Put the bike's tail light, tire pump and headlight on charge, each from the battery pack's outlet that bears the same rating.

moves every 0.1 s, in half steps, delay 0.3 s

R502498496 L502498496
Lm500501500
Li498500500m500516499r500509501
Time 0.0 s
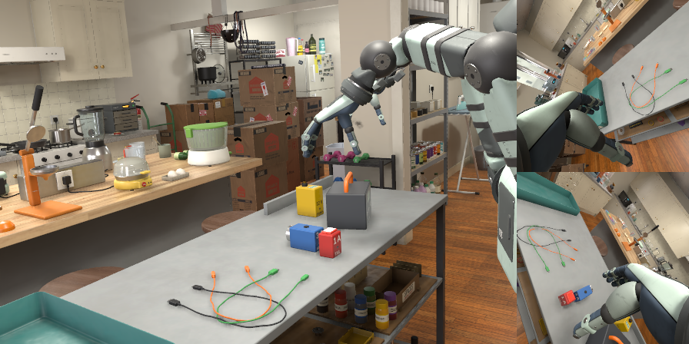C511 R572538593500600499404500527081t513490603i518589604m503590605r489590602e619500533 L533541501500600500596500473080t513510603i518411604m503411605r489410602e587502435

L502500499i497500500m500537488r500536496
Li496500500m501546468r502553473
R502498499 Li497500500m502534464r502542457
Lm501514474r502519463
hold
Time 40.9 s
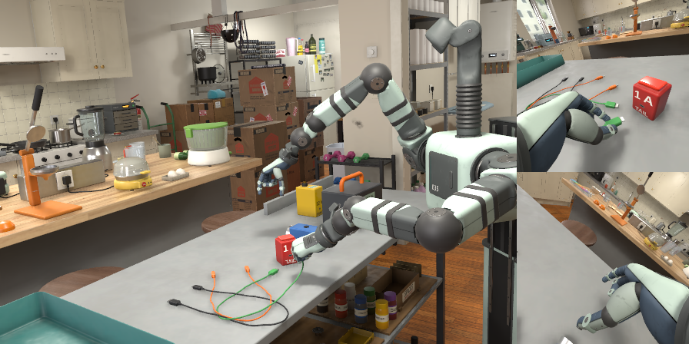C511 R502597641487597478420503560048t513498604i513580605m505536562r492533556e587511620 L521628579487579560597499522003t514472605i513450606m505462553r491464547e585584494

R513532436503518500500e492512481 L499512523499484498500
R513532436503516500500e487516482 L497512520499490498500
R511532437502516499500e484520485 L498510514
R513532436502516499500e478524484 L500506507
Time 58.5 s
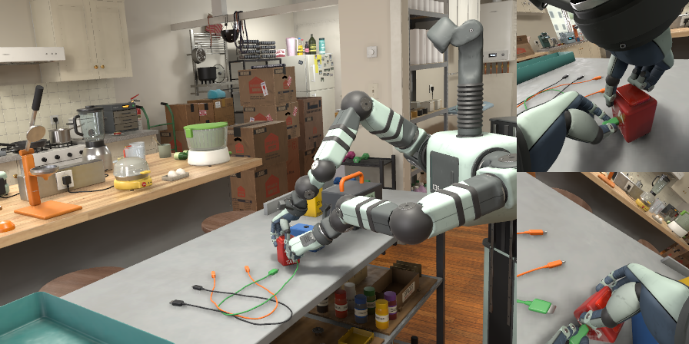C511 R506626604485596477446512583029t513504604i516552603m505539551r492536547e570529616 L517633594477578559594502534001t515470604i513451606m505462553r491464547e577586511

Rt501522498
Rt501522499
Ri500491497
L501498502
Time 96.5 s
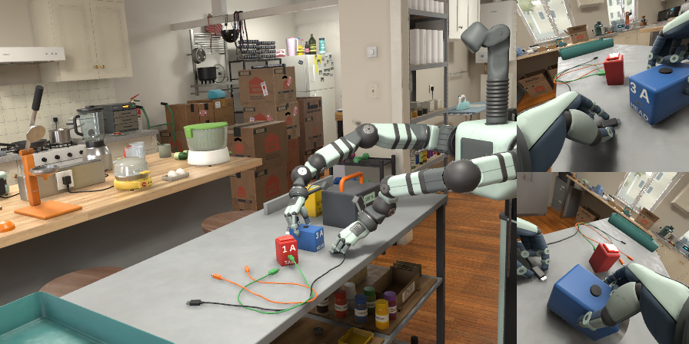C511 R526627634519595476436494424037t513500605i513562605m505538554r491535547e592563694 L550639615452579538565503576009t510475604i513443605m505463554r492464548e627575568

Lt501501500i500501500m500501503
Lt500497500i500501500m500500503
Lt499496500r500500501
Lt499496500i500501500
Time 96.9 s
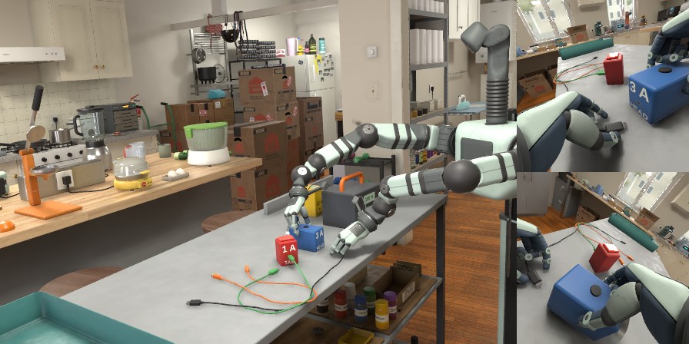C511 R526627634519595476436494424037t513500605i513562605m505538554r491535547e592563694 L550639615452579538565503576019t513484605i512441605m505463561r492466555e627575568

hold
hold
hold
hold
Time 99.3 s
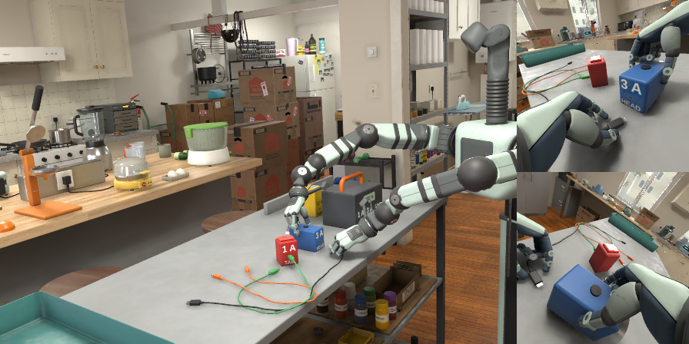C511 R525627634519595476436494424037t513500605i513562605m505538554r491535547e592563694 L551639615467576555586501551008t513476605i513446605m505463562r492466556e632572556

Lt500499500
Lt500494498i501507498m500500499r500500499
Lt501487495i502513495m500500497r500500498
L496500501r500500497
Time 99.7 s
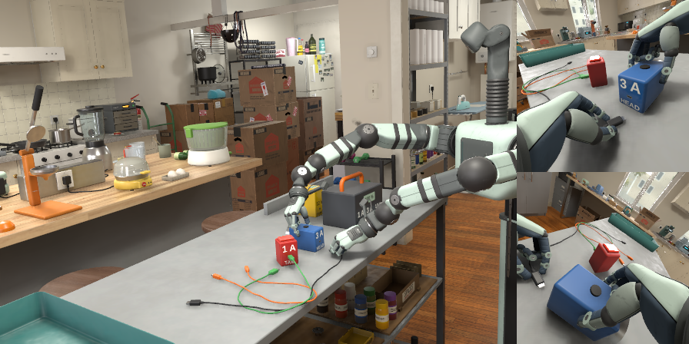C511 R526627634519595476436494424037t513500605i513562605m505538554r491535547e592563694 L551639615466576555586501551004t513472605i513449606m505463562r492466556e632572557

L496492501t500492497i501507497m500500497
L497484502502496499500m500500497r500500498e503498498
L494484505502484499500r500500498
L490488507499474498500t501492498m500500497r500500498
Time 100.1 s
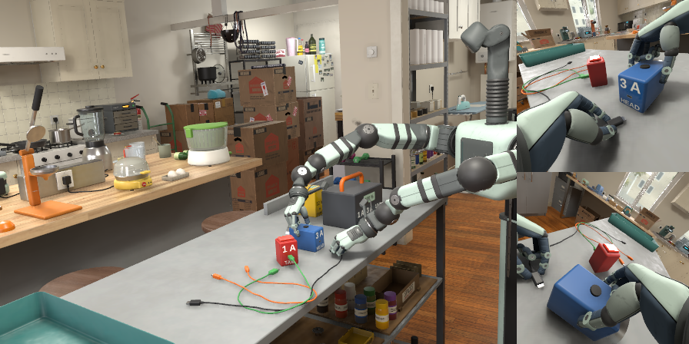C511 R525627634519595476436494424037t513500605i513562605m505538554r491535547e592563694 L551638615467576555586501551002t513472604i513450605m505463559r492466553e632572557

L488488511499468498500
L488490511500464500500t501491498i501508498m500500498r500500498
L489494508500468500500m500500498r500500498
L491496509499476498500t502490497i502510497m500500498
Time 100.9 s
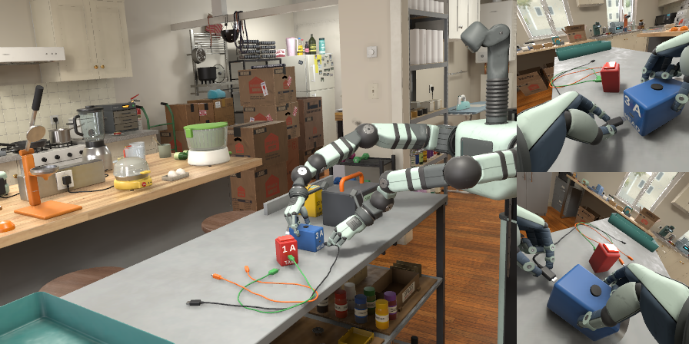C511 R525627634519595476436494424037t513500605i513562605m505538554r491535547e592562694 L548633618450576541564500577002t513471604i513450605m506463554r492466549e627573569

hold
hold
L497502502
L497502502502498499500
L496502505503498498500
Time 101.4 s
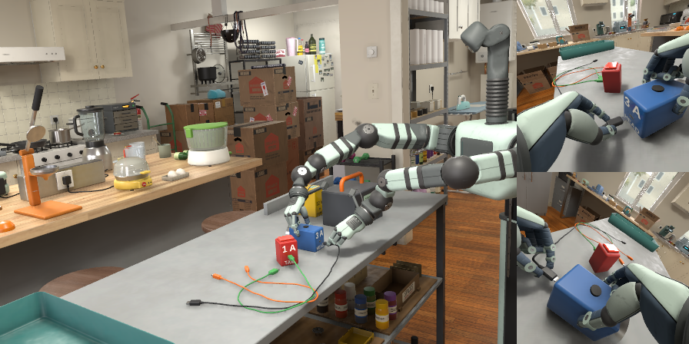C511 R525627634519595476436494424037t513500605i513562605m505538554r491535547e592562694 L547633617450576541563500578002t513472604i513450605m506463553r492465547e626573569

L495502506503498498500
L495500506504498499500
L495502506506498498500
L495502504
L495502504502498499500
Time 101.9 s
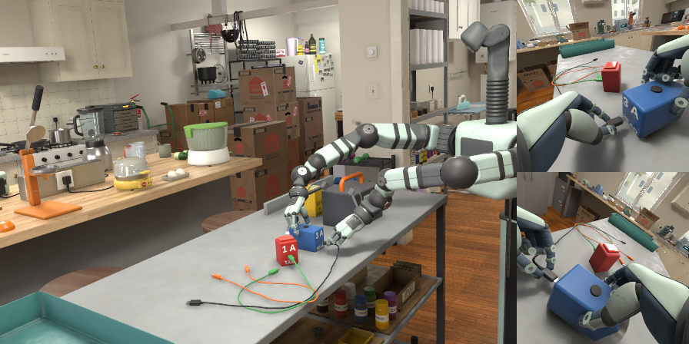C511 R525627634519595476436494424037t513500605i513562605m505538554r491535547e592562694 L547633618450576542562498579002t513472604i513450605m506463553r492465547e626573570

L497502502502498499500
hold
hold
L496502501
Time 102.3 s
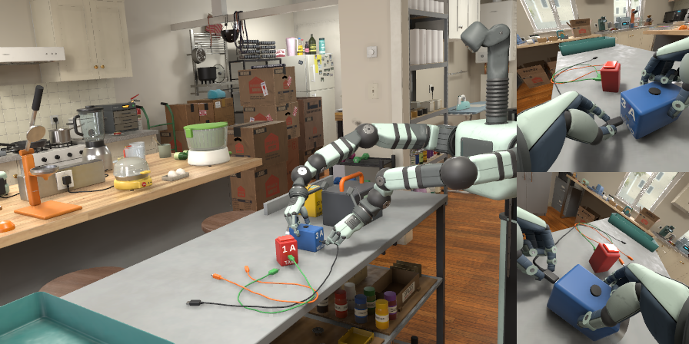C511 R525627634519595476436494424037t513500605i513562605m505538554r491535547e592562694 L547633619450575543561495579002t513472604i513450605m506463553r492465547e626574570

L495502504498498501500
L494502505
L494504505
L494504505
L494502505
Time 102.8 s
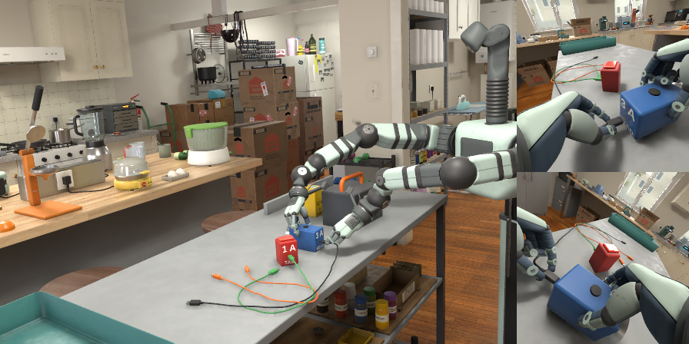C511 R525627634519595476436494424037t513500605i513562605m505538554r491535547e592562694 L546633620449575542560496580002t513472604i513450605m506463553r492465547e626574571

L494502505
Lt503491497i502509497m500499500r500499500
Lt503489496i502511496
Lt503487495i502513495
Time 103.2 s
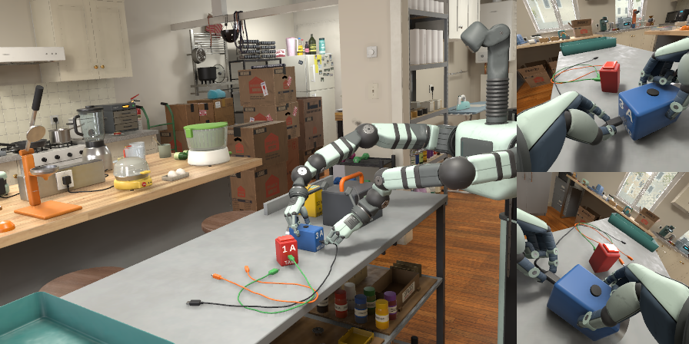C511 R525627634519595476436494424037t513500605i513562605m505538554r491535547e592563694 L546633620449575542560496580002t512471604i513450605m506463553r492465547e626574572

Lt503486495i502515495
Lt503484494i503516493
Li503517493
L495504506502498499500t503484494
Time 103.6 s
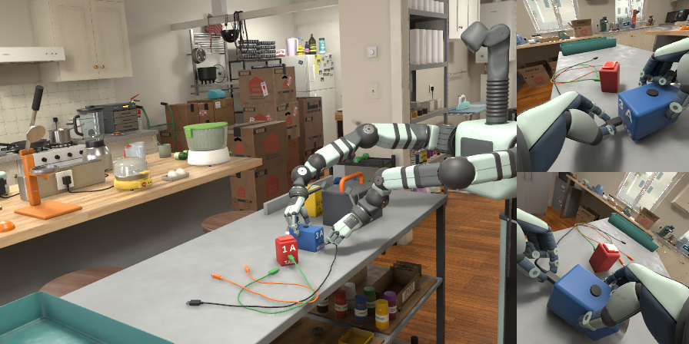C511 R525627634519595476436494424037t513500605i513562605m505538554r491535547e592563694 L546633620449575542560496580002t513471604i513450605m506462553r492464547e625574572

L494504509503496498500t503483494
L493502510
hold
L493502507502500499500
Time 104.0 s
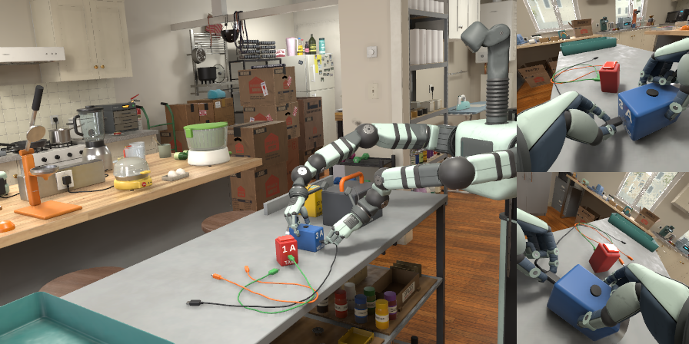C511 R525627634519595476436494424037t513500605i513562605m505538554r491535547e592563694 L546633620449575542559495581002t512471604i513450605m506462553r492464547e625574573

hold
L494504509
hold
hold
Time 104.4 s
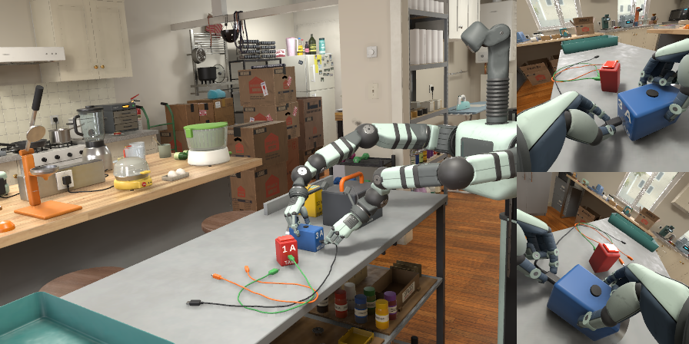C511 R525627634519595476436494424037t513500605i513562605m505538554r491535547e592563694 L545633620449575542558494581002t512471604i513450605m506462553r492464547e625574574

L493502507
hold
L493502510
L489502513502498499500
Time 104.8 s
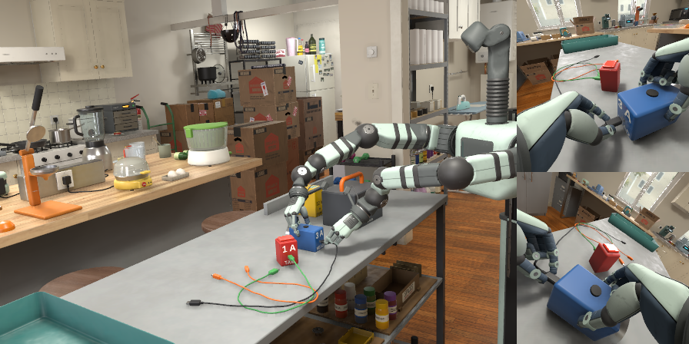C511 R526627634519595476436494424037t513500605i513562605m505538554r491535547e592563694 L545633621449575542558494581002t512471604i513450605m506462553r492464547e625574574

Lt505484494
L491504511
hold
hold
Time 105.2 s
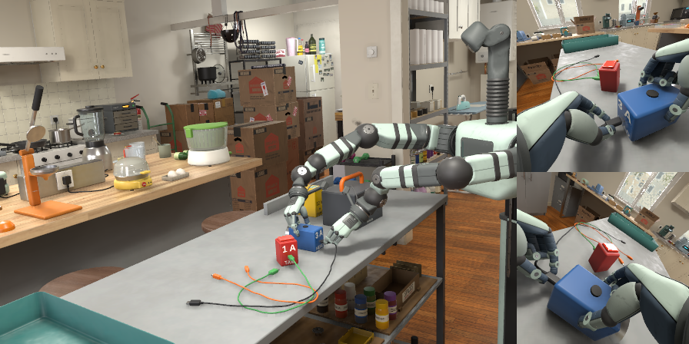C511 R525627634519595476435494424037t512500605i513562605m505538554r491535547e592563694 L545633621449575542557493582002t512471604i513450605m506462553r492464547e625574575

hold
hold
R519548499 L493502507
R520548498 L491502509
R522548496 L490502510
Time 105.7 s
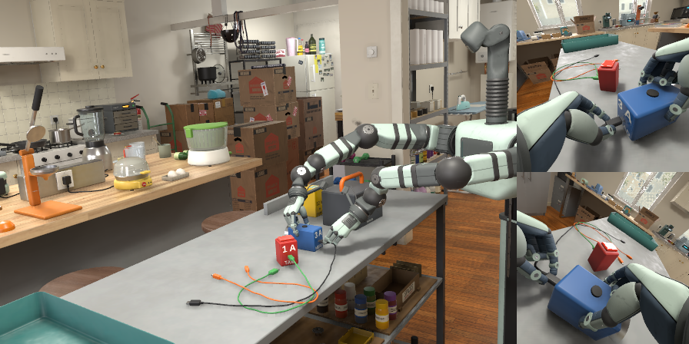C511 R525627635520595476435494424037t511500605i512562605m505538554r491535547e592563694 L545633622449575542557493582002t512471604i513450605m506462553r492464547e625575575

hold
hold
hold
hold
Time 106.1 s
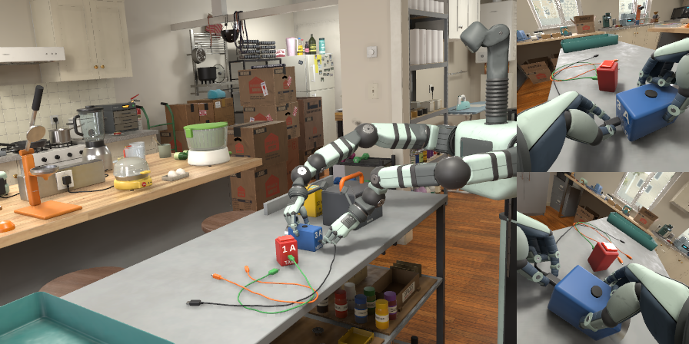C511 R525627635519595475435494425037t510500605i512562605m505538554r491535547e592562694 L544633623449575542557493582002t513471604i513450605m506462553r492464547e624575576

Lt505479491i504520491
Lt507468483i507531482r500500501
Lt507464479i508534478
L494502505t507464478i508535477
L491502509
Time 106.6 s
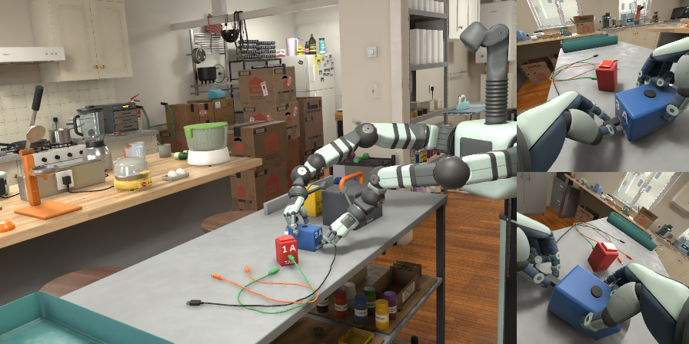C511 R525627635519595475435494425037t510500605i512562605m505538554r491535547e592562694 L544633623449575542557493582001t513470604i513450605m506462553r492464547e624575576

R523548494 L490502510r500500499
L487500512
R523548494 L485500513
Rm500500499r500502500 L488502514
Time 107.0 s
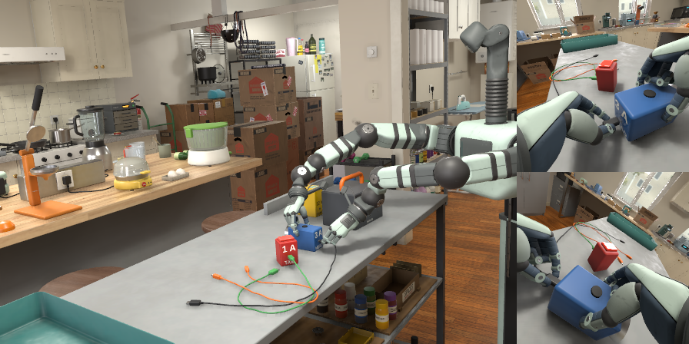C511 R525627635519595475434494425037t510500605i512562605m505538554r491535547e592562694 L544633623449575542557493582000t512469603i513450605m506462553r492464548e624575577

L491504511502500499500
hold
hold
L496502505
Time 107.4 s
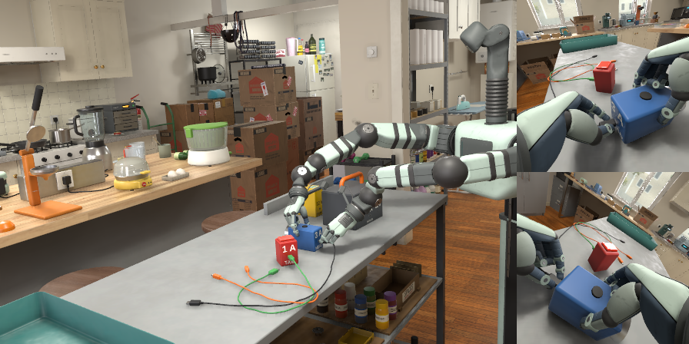C511 R525627635519595475434494425037t509500604i512562605m505538553r491536546e592562694 L542633624449575542557493582000t512469603i513450605m506462553r492464547e624575579

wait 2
L493502510
L489502513
L489502513t510466479i509536477
L491502511
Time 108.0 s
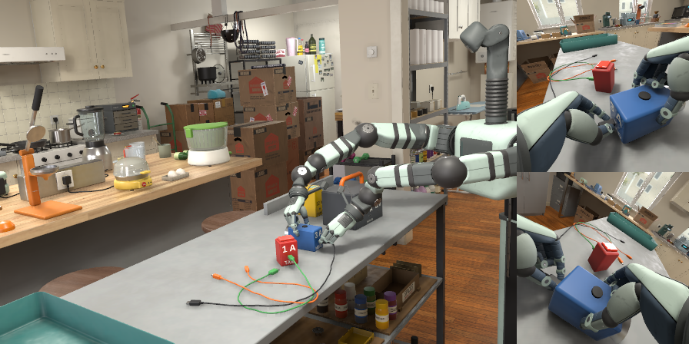C511 R525627635519595475434494425037t509500604i512562605m505538553r491536546e592562694 L542633625449575542557493582000t512469603i513450605m506462553r492464547e624575580

hold
hold
hold
L489504513
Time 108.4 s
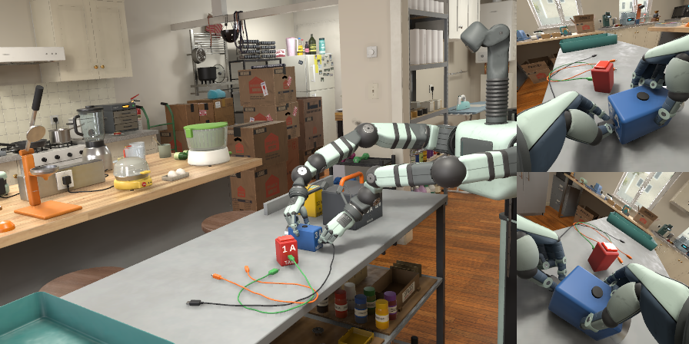C511 R525627635519595475434494425037t509500604i512562605m505538553r491536546e592562694 L541633625449575541557493582000t511469603i513450605m506462553r492464547e624575581

L488504514
L488504514
hold
L491502511t506466479i508536476
hold
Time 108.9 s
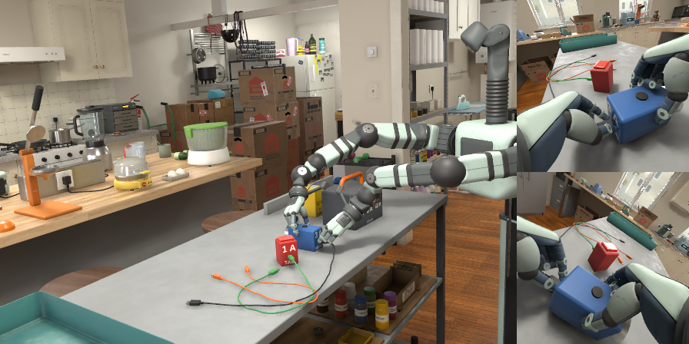C511 R525627635519595475434494425037t509500604i512562605m505538553r491536546e592562694 L541633625449575541556493582000t511469603i513450605m506462553r492464547e624575582

hold
Rt506540494i506468487 L493502507t507470484i507532481
R519546496t505535496i505471489 L495502504501502502500t506473486i506529484
R518540497t505532497i505474491 L497502500t506476488i505527486
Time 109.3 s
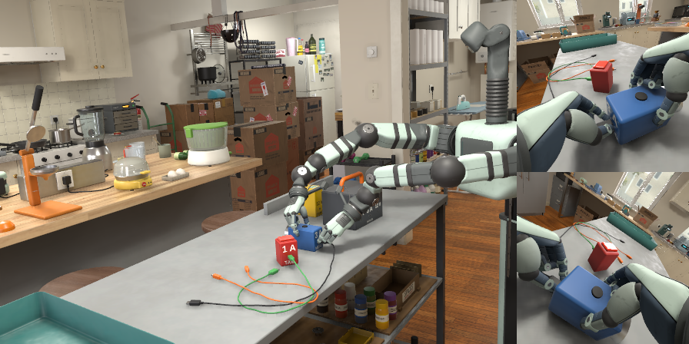C511 R525627635519595475434494425037t509500604i512562605m505538553r491536546e592562694 L541633625449575541556493582000t510469603i513450605m506462553r492464547e623575582

R516536501t504530498i504476492 L499500496500504500500t506477490i505525488
R514532502t504528499i503477493 L499500496t505478491i504524489
R512530503t504527499i502478494 L498500497t504479491i504522490
Rt504526499i503479494 Lt503481492i503519492
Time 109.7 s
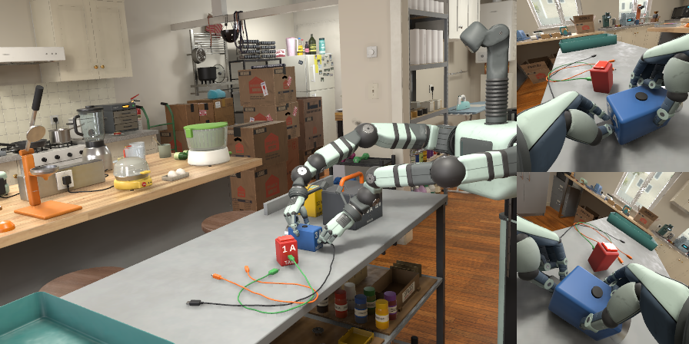C511 R525627635520595476435494425038t509500604i513562605m505538553r491536546e592562694 L541633625449575542557493582001t511469603i514450605m506462553r492464547e624575580

Rt504525499 L499500498t503479491i503520491
Ri503479495
R512530503t503524500
Ri503480495 L499500498500500503500t503480492
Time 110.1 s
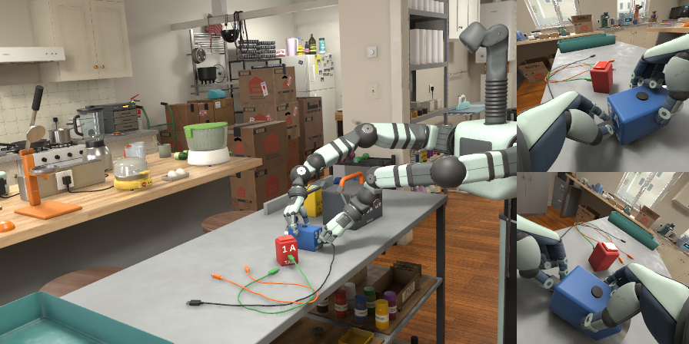C511 R525626635521595476435495424038t510500604i512563605m505538553r491536546e592562694 L541633625450575542558493581001t512470604i515450605m506462553r492464547e624574579

Rt502518501i502484497 Lt502485494i500516493
Rt501506500i501495499 L497500500500500500500t501495498i500505498
Rt500499500i500501500r500500499 Lt501500500i501500500
Rr500499500 Lt501500500i502499500
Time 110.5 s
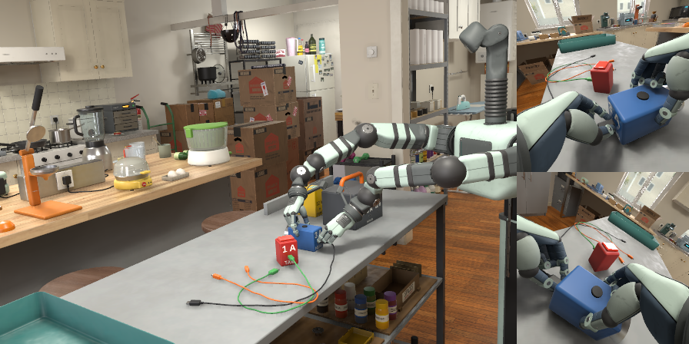C511 R525626635521595476435495424038t510500604i512563605m505538553r491536546e592562694 L541633624449575542558494581002t512470604i516451605m506462553r492464547e624574579

Rt500499500r500500501 Lt501500500i501499500
Ri500501500r500500501 Li501499500
Rt500498500i500503500r500501500 Lt501502499i501497500
Rt501494500i500509500m500500502r500500502 Lt501507500i500492500m500501503r500501502
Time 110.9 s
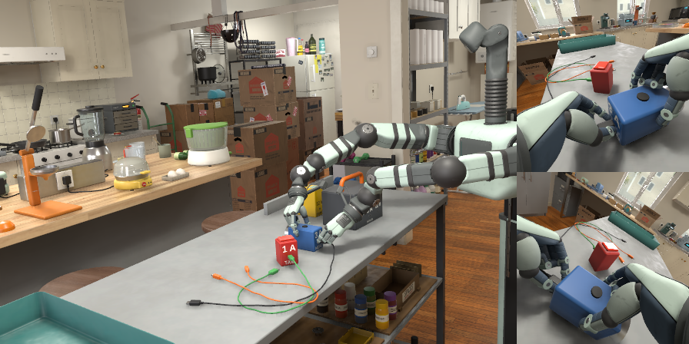C511 R525626635522595476435496424041t510497604i512565605m505537553r491535546e592562694 L541633624449575542558494581005t512473604i515449605m506462553r492464547e624574579

Rt502491498i500515500m500499507r501499506 Lt501511500i499487500m500501506r500502505
Rt503495499i501516500m500500507 Li498485500m500501506r500502506
Ri501513499m501500506r501499510 L500502500i497492500m500500505r500501505
Rm501501506r500500509 Li498500500m500500504r500500504
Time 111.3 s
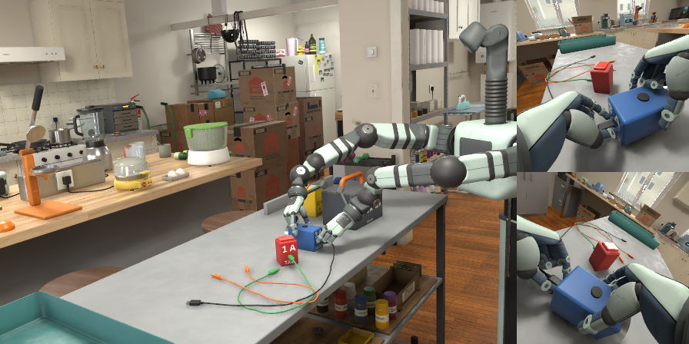C511 R526626635522595476435496424052t511491603i512574605m505536555r491535547e592562694 L541633624449575542558494581014t513479604i515442605m506463556r492465549e624574579

Rm500501506r500501508 Lt500500501i499503500
R506528501m500501506r500503508 Li500503500
R506524501
R503510500 L499500498
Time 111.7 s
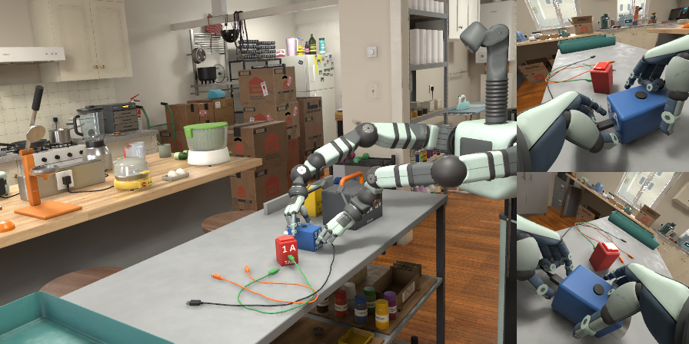C511 R526626635521595477435496424060t513489603i513587604m506537562r492532555e592562694 L541633625449575542558494581022t513484604i513436605m506463562r492466555e624574579

R500494500r500502504 L502494496
R499470498t500501500 L507484493
R502446499m499500499r499501502 L513472491t500500499
R507434507t500502501m500499496r500499496 L520462490e504492482
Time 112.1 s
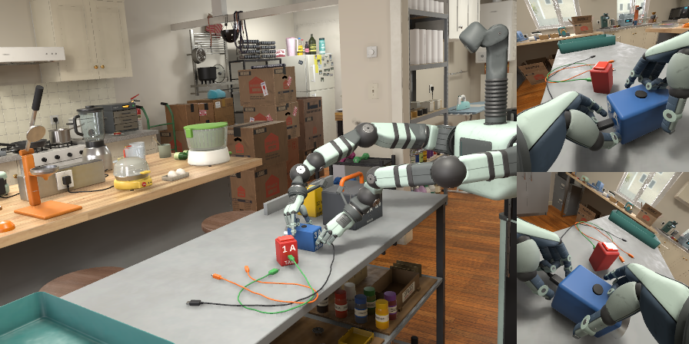C511 R525626635524594478435499424060t513489603i513587604m506537566r492535560e593561693 L541633624449575542558493581021t513484605i513437605m506463562r492466555e624574579

R513440518503500500500r500499495 L523456488e505490479
R514454539505500504500r500499495 L528460480500504500500e508480467
R516468560506500505500m500500499 L534462473498508501500e510478453
R520476579506498508500 L549466462497512502500
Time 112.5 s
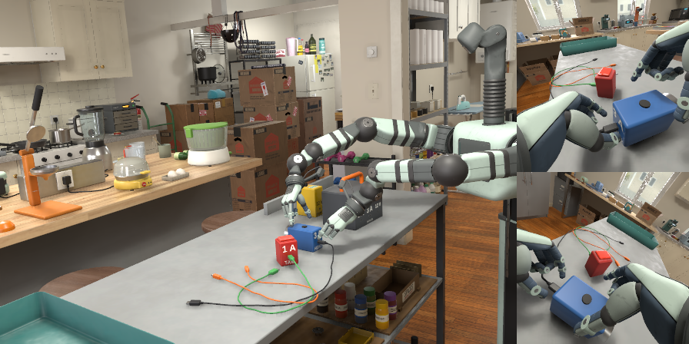C511 R526612638525594479435500424058t513491604i513587604m505536563r492534557e594554695 L544624622449575543558494581021t513484604i513437605m506463562r492466555e625571574

R524480591507498510500 L564468451497516502500
R526482597510498510500 L572472443495520504500
R526484597510498510500e530472562 L577474439495524504500
R525486596509498509500e532480561 L579474438497524502500
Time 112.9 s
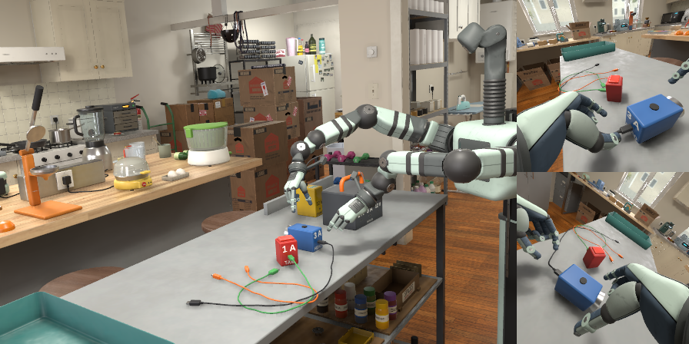C511 R530608656519597483435499424058t513492604i513587604m505536563r491534556e599543709 L555617613452575546566496575021t513484604i513437605m506463562r492466555e630566560

R524486598509500509500e533482555 L579476438498524501500
R523484600509498509500e536480550 L579476438498524501500
R524482598510498510500e537482547 L577474439497524500500
R526484597510498510500 L574474442499522498500
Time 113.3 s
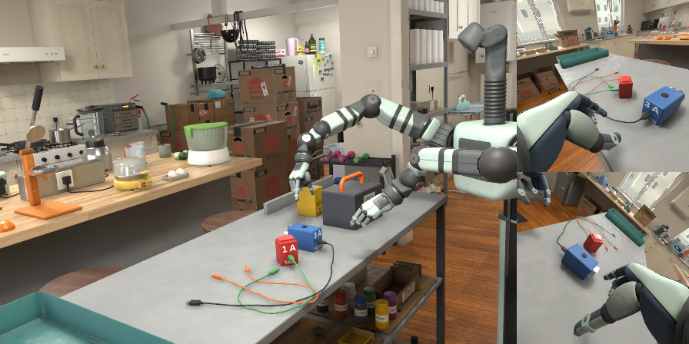C511 R534605675513599489436499424058t513492604i513587604m505536563r491534556e607537723 L570612601459576551577500564021t513484604i513437605m506463562r492466555e646564539

R524486598509500509500 L568478448500520500500
R524484598509500509500 L552482460500516500500
R524484598509498509500 L536488471500512500500
R522488595509498509500 L518494484
